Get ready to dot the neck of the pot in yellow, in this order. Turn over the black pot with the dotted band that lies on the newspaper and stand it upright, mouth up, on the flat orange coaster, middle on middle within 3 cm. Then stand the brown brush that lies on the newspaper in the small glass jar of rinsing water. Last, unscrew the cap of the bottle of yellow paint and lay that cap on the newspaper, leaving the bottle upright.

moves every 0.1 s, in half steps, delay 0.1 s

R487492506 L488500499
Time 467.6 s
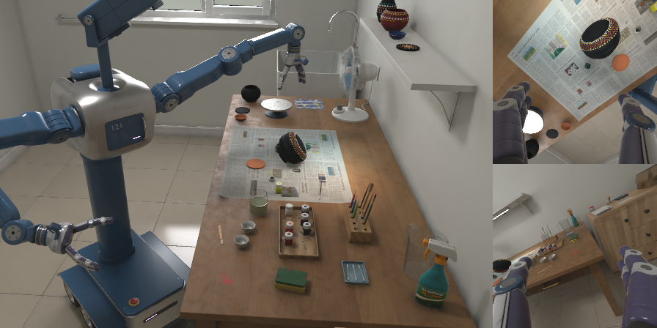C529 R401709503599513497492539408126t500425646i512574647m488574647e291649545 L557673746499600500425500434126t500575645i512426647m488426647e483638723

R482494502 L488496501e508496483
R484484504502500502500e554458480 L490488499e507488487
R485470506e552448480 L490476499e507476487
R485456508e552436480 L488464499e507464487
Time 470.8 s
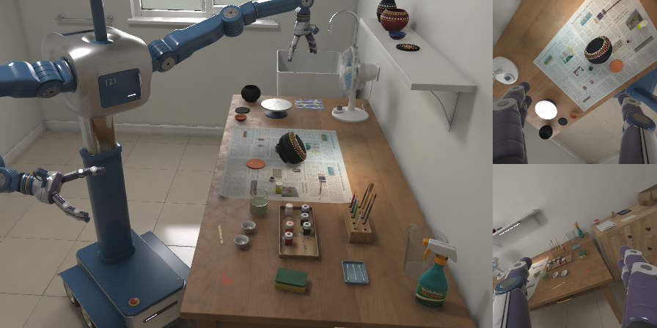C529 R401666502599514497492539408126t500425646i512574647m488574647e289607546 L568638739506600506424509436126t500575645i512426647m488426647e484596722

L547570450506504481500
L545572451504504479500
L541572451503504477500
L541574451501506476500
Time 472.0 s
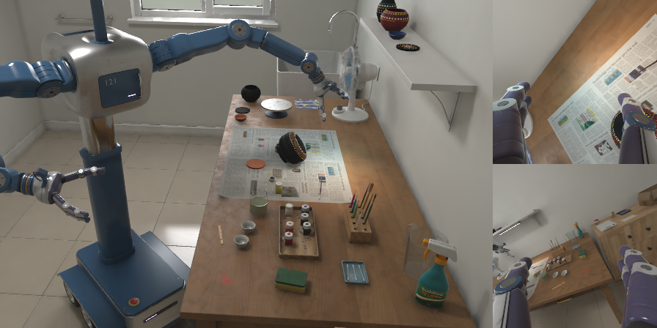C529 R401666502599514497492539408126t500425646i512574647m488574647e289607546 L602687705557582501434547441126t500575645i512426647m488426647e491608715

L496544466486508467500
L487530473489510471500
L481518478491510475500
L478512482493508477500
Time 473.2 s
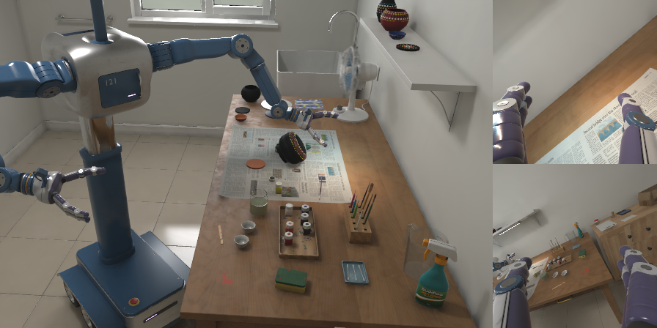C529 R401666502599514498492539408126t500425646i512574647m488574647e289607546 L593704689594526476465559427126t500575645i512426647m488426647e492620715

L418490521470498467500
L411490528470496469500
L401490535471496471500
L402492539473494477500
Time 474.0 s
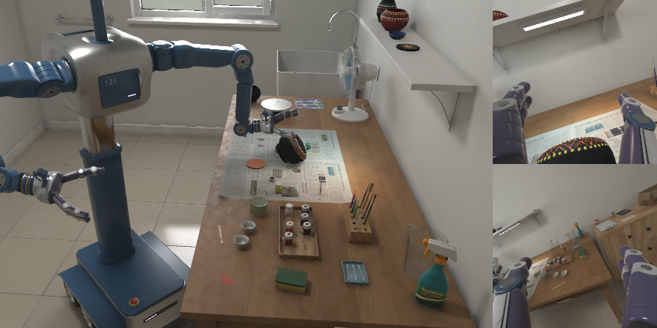C529 R401666502599514497492539408126t500425646i512574647m488574647e289607546 L555704701597484483489532406126t500575645i512426647m488426647e493632712

L421556535485490524500
L431570530486490532500
L438578525486488538500
L444580522489486542500
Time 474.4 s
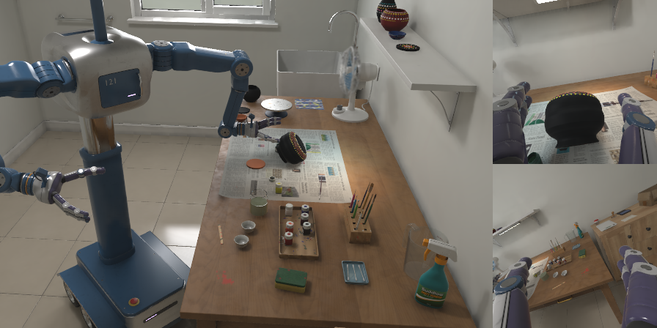C529 R401666502599514497492539408126t500425646i512574647m488574647e289607546 L538717708600502491491519402126t500575645i512426647m488426647e493637708

L458564517492488535500
L467546514495492525500
L483522508497496512500
L494506503
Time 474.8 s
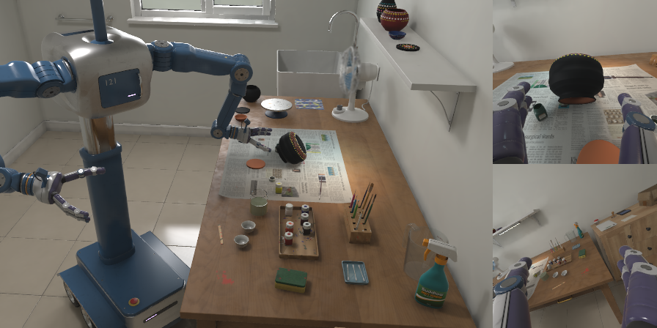C529 R401666502599514498492539408126t500425646i512574647m488574647e289607546 L530730711597523498495512401126t500575645i512426647m488426647e494640705

L498500502
hold
hold
hold
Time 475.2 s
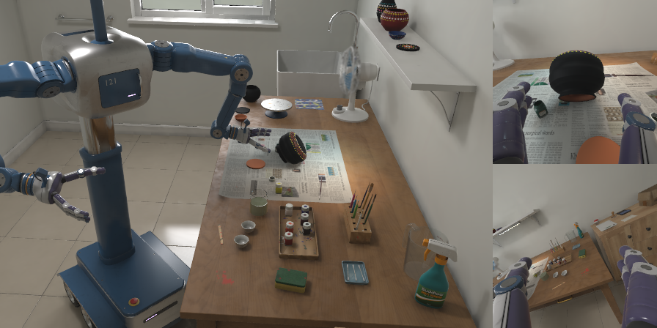C529 R401666502599514498492539408126t500425646i512574647m488574647e289607546 L530731711597524498495512401126t500575645i512426647m488426647e494641704

hold
L498498504
hold
hold
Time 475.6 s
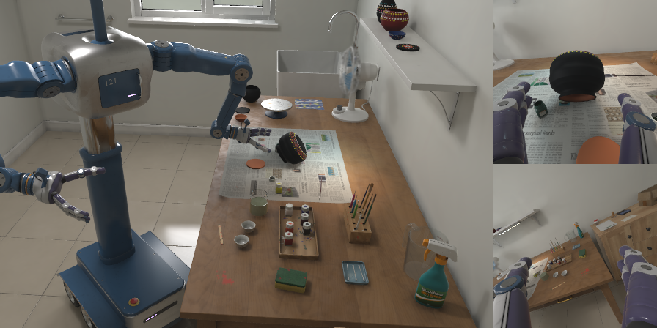C529 R401666502599514498492539408126t500425646i512574647m488574647e289607546 L530730712597524498495512401126t500575645i512426647m488426647e494640705

hold
L512510503500502502500
L528524503498504502500
L547540503498504502500
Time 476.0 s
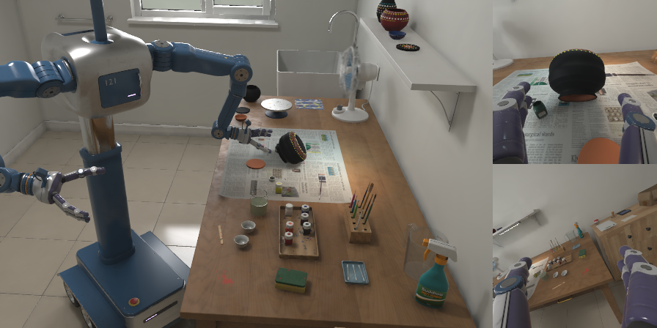C529 R401666502599514498492539408126t500425646i512574647m488574647e289607546 L532732712597524497494512401126t500575645i512426647m488426647e494641704

L557548504500504502500
L552542500
L540530499
L528520501
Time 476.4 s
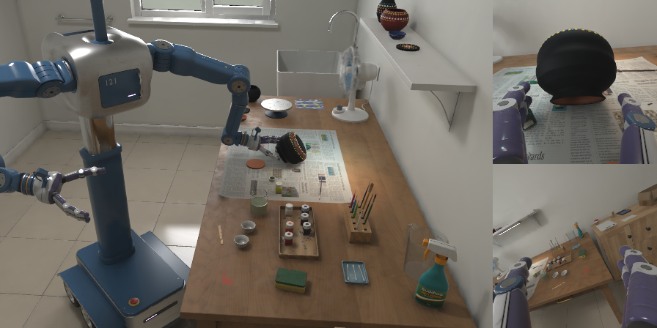C529 R401666502599514497492539408126t500425646i512574647m488574647e289607546 L543741712597525494491512401126t500575645i512426647m488426647e493649696

L518512502
L510504503500500500500
L502500502
hold
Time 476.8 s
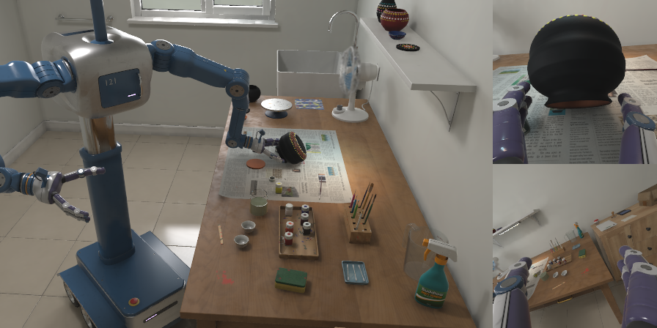C529 R401666502599514498492539408126t500425646i512574647m488574647e289607546 L547744711597525494491512401126t500575645i512426647m488426647e492653693

hold
Lt500502498m500503500
Lt500492502m500515504
Lt500491503m500515504
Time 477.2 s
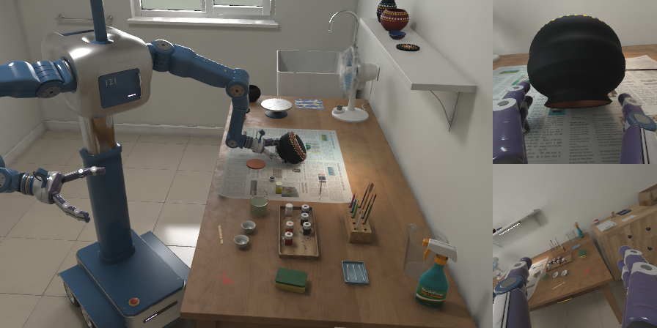C529 R401666502599514498492539408126t500425646i512574647m488574647e289607546 L547744711597525495491512401126t500575645i512426647m488428647e492653693

Lt500489503m500514503
Lt500492502m500510501
Lt500493501m500508500
Lt500493500m500507499
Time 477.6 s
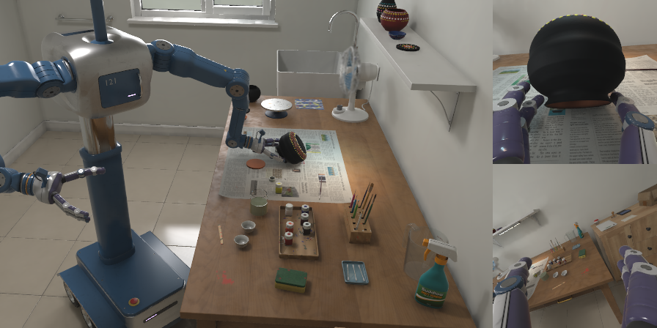C529 R401666502599514498492539408126t500425646i512574647m488574647e289607546 L547744711597525495491512401110t500563648i512426647m488445650e492652693

Lt500494500m500507499
Lt500493500m500507499
Lt500490500m500509499
Lt500489500m500511499
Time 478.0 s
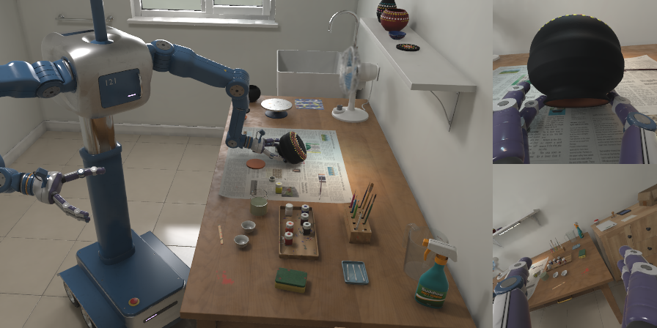C529 R401666502599514498492539408126t500425646i512574647m488574647e289607546 L547744711597525495491512401102t500557648i512426647m488451649e492653693

Lt500486500m500513499
L500496502500498502500t500483500
L504492500500492504500t500480500
L507486495499484508500
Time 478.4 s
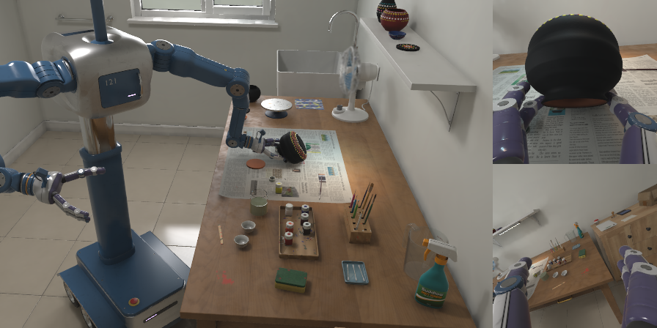C529 R401666502599514498492539408126t500425646i512574647m488574647e289607546 L547744711596526496492512401098t500553648i512426647m488449648e492652693

L513478490498474514500
L521470488498468520500
L521470490497468523500t500491499
L519470492495468525500
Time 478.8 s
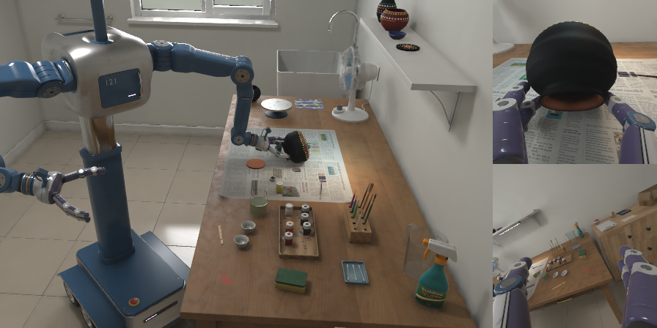C529 R401666502599514498492539408126t500425646i512574647m488574647e289607546 L551740709592538514511510401097t500550648i512426647m488446648e495639695

L515470492493468527500t500491499
L515468494491470527500
L514468496489472527500m500516500
L512468499487474528500
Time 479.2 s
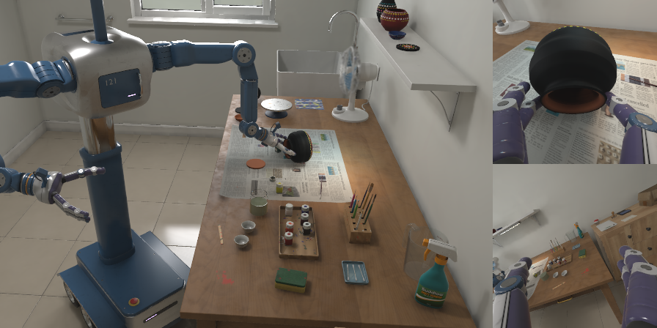C529 R401666502599514498492539408126t500425646i512574647m488574647e289607546 L554735707577556531531509405098t500551647i512426647m488447648e496624704

L508468501487474528500
L506468501485474528500
L502470500483476528500
L500472498481478526500
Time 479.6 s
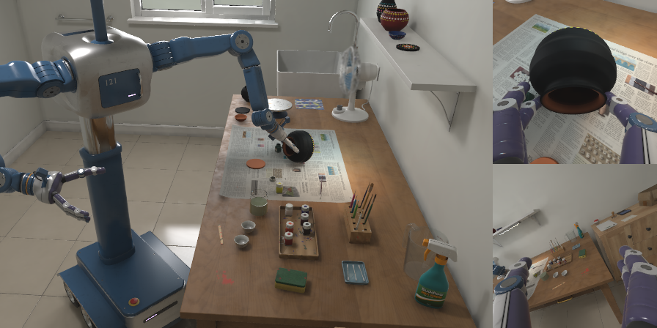C529 R401666502599514498492539408126t500425646i512574647m488574647e289607546 L556731705555575536547508412098t500551647i512426647m488448648e492617714

L498474498481476526500
L496474498479474527500
L493474493479474525500
L491476491480474520500
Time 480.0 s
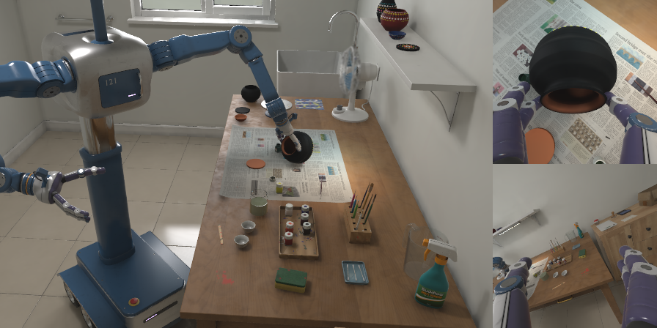C529 R401666502599514498492539408126t500425646i512574647m488574647e289607546 L556729702533589531561505421098t500551647i512426647m488448648e491614717

L489478491484480516500
L490480497489486509500
L489482505494492505500
L487484510
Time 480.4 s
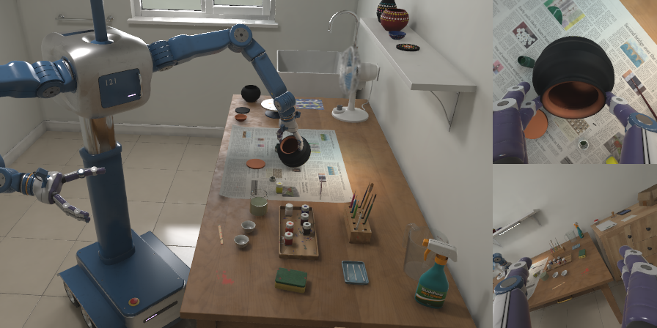C529 R401666502599514498492539408126t500425646i512574647m488574647e289607546 L556726699520595525571504429098t500551647i512426647m488448648e492611714

hold
hold
hold
hold
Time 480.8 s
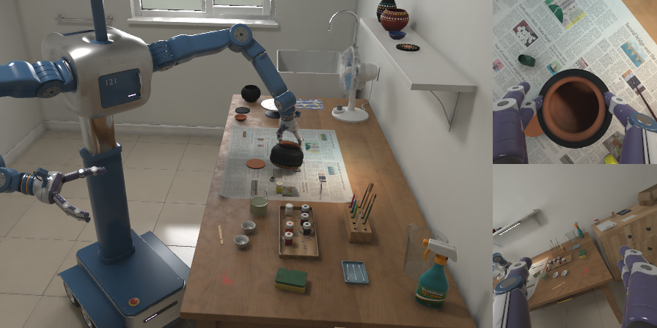C529 R401666502599514498492539408126t500425646i512574647m488574647e289607546 L556726699519595524571504430097t500551647i512426647m488448648e492611714

L483486512502494500500
L473484511504488500500
L461482512506480497500
L451482516508470497500
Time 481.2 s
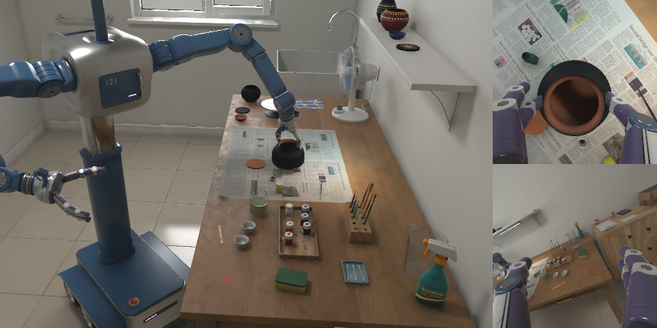C529 R401666502599514498492539408126t500425646i512574647m488574647e289607546 L554726699518595527575505434097t500551647i512426647m488448648e491611715

L446482518508464497500
L446484518508460497500
L448484518508460497500
L445486516508458499500
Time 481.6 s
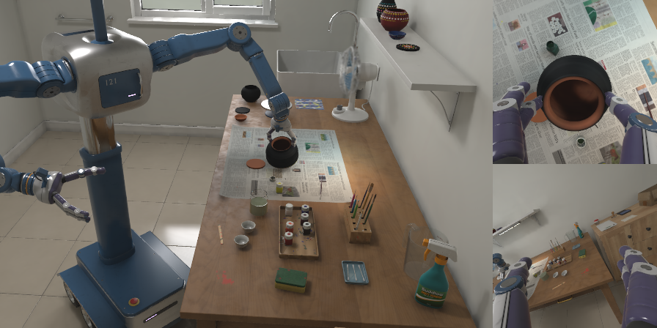C529 R401666503599514498492539408126t500425646i512574647m488574647e289607546 L544725701512592537591504459097t500552647i512426647m488448648e490611717

L445486516508458501500
L449486514508458501500
L451488516508458501500
L450488518506458501500
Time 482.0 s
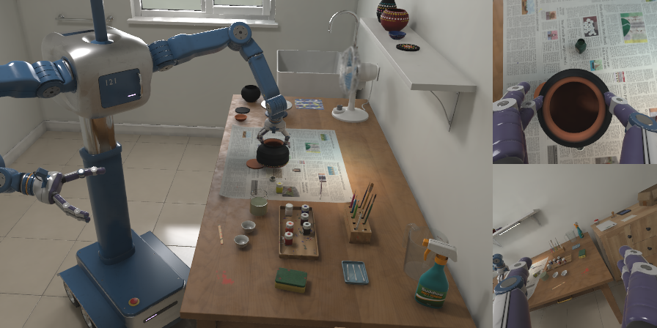C529 R401666502599514498492539408126t500425646i512574647m488574647e289607546 L534725702500590544599505490097t500551647i512426647m488448648e491610714

L449488516506458501500
L449486516506460501500
L447486516504460502500
L447488516504458502500
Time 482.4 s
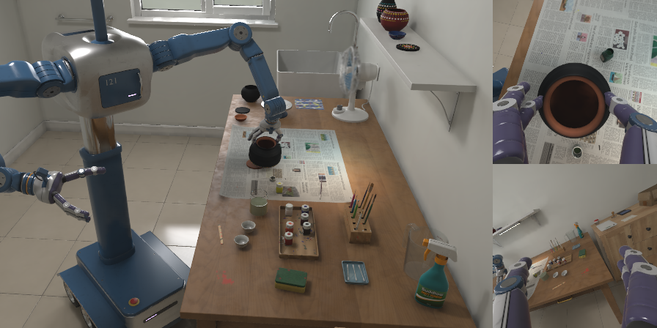C529 R401666502599514498492539408126t500425646i512574647m488574647e289607546 L525725702486588544598505520097t500551647i512426647m488448648e491610715

L451488516504462504500
L456488517504466504500
L466488516502476502500
L476486515502484502500
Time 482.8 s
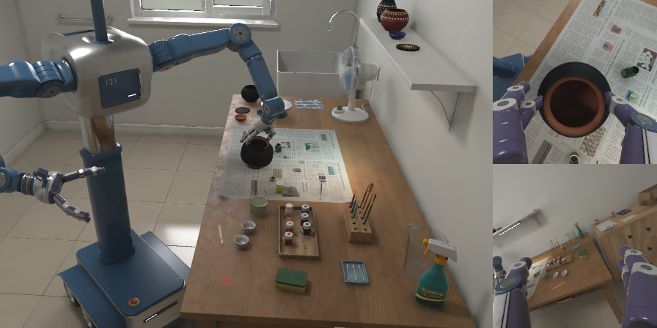C529 R401666502599514498492539408126t500425646i512574647m488574647e289607546 L518725703475587542591506542097t500551647i512426647m488448648e491612717

L483486514502492502500
hold
hold
L491484511
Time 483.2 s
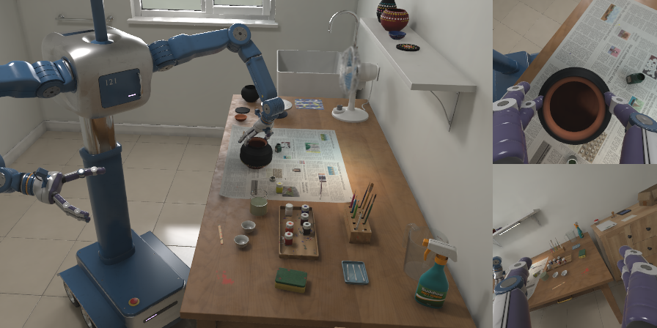C529 R401666502599514498492539408126t500425646i512574647m488574647e289607546 L516725703473587542588506547097t500551647i512426647m488448648e490612718

hold
L489488513498498500500
L489490513
L487492514498500498500
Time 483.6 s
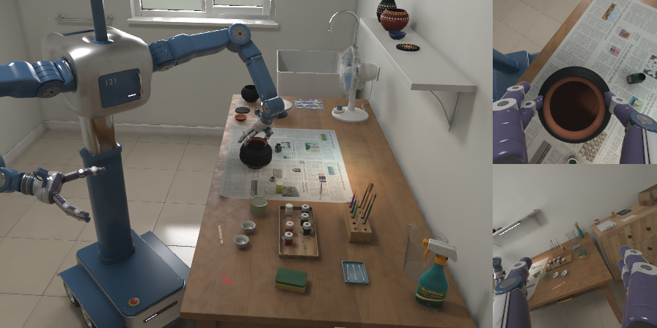C529 R401666502599514498492539408126t500425646i512574647m488574647e289607546 L516726703472587541588506547097t500551647i512426647m488448648e490613719

L486494516
L486494516498500498500
L488492515
L489490513
